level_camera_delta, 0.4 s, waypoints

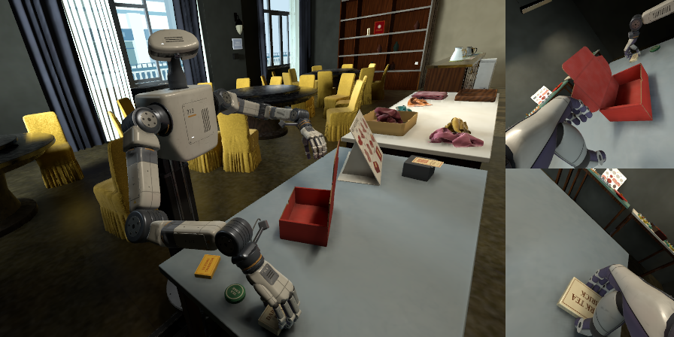R 20 580 445, 0 100 0, 83 0 -56, 52, tips 15 11 124, 21 78 125, 4 78 125, -13 78 122, -27 75 109. L 233 425 1065, 10 94 -34, -24 35 91, 62, tips 15 -8 125, 21 -85 125, 4 -85 125, -13 -86 122, -28 -88 109. Base. Camera 597, -3 40 92, 100 8 0

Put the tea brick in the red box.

R500482500500500500485t500515499i499491499m500494499r500498499l500498500 L500500500500500500499t500500500i500501500l500500500 B500500500
